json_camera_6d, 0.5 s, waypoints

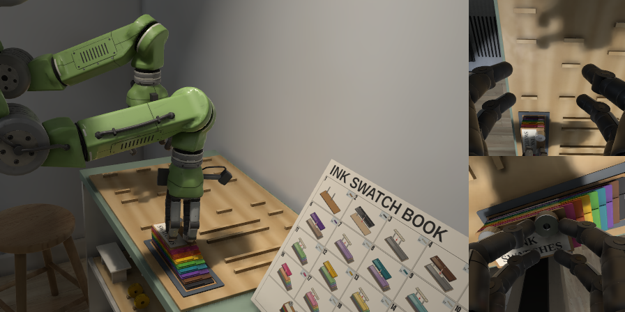R -109 151 1078, -12 92 36, 22 38 -90, 21, tips 18 -18 147, 18 19 147, -18 15 146, -18 -15 147. L -203 -28 1266, -5 92 38, 88 -14 46, 69, tips 18 42 147, 18 -42 147, -18 -42 147, -18 42 147. Base. Camera 1368, 5 -92 -38
{"right": {"position": [-0.109, 0.151, 1.078], "rotation": [0.968, 0.034, 0.247, 0.216, 0.382, -0.898], "gripper": 0.021, "thumb": [0.018, -0.018, 0.147], "index": [0.018, 0.019, 0.147], "middle": [-0.018, 0.015, 0.146], "ring": [-0.018, -0.015, 0.147]}, "left": {"position": [-0.203, -0.028, 1.266], "rotation": [-0.478, -0.358, 0.802, 0.876, -0.138, 0.461], "gripper": 0.069, "thumb": [0.018, 0.042, 0.147], "index": [0.018, -0.042, 0.147], "middle": [-0.018, -0.042, 0.147], "ring": [-0.018, 0.042, 0.147]}, "base": [0.000, 0.000, 0.000]}

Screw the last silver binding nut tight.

{"right": {"position": [-0.102, 0.144, 1.096], "rotation": [0.567, 0.412, -0.714, -0.818, 0.182, -0.545], "gripper": 0.003, "thumb": [0.018, -0.002, 0.141], "index": [0.018, -0.004, 0.137], "middle": [-0.018, -0.003, 0.139], "ring": [-0.018, 0.002, 0.139]}, "left": {"position": [-0.203, -0.028, 1.265], "rotation": [-0.478, -0.358, 0.802, 0.876, -0.138, 0.461], "gripper": 0.069, "thumb": [0.018, 0.043, 0.147], "index": [0.018, -0.042, 0.147], "middle": [-0.018, -0.043, 0.147], "ring": [-0.018, 0.042, 0.147]}, "base": [0.000, 0.000, 0.000]}
